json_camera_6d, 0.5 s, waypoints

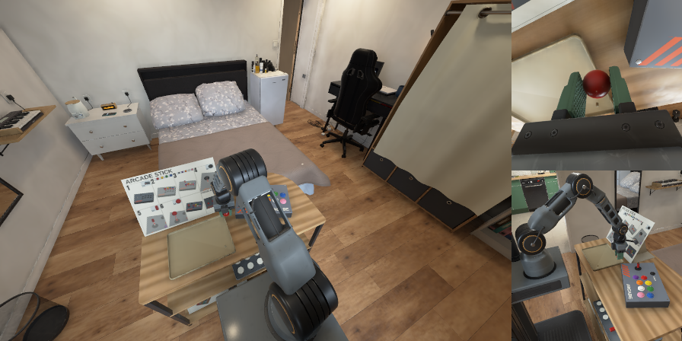R -151 209 860, 0 74 67, 97 -15 17, 33. Base. Camera 817, 0 -74 -67
{"arm": {"position": [-0.151, 0.209, 0.860], "rotation": [-0.231, -0.650, 0.724, 0.973, -0.153, 0.173], "gripper": 0.033}, "base": [0.000, 0.000, 0.000]}

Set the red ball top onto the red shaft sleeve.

{"arm": {"position": [-0.077, 0.121, 0.892], "rotation": [-0.438, -0.599, 0.671, 0.899, -0.294, 0.325], "gripper": 0.001}, "base": [0.000, 0.000, 0.000]}
